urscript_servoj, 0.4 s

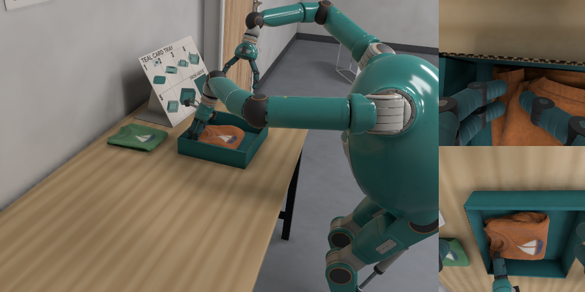R joints 129 74 -100 91 124 -64 -139, 573 -178 991, 12 37 -92, -99 9 -10, 124, tips 0 -71 146, 12 70 146, -12 70 146. L joints 104 34 -72 67 -112 83 -38, 663 72 843, 29 10 -95, -5 -99 -12, 12, tips 0 16 146, 12 -13 147, -12 -14 147. Torso joints 406. Base. Camera 213 1318 1548, 24 -84 -48, -96 -29 3
servoj([2.2539, 1.2884, -1.7381, 1.5969, 2.1619, -1.1166, -2.4245]) # right
rq_move(4) # right
set_thumb([0.000, -0.071, 0.146]) # right
set_index([0.012, 0.070, 0.146]) # right
set_middle([-0.012, 0.070, 0.146]) # right
servoj([1.8152, 0.5970, -1.2541, 1.1649, -1.9537, 1.4480, -0.6619]) # left
rq_move(231) # left
set_thumb([0.000, 0.016, 0.146]) # left
set_index([0.012, -0.013, 0.147]) # left
set_middle([-0.012, -0.014, 0.147]) # left
set_torso([0.406])
set_base([0.000, 0.000, 0.0000])

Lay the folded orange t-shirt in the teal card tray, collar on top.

rq_move(209) # left
set_thumb([0.000, 0.020, 0.145]) # left
set_index([0.012, -0.020, 0.146]) # left
set_middle([-0.012, -0.019, 0.147]) # left
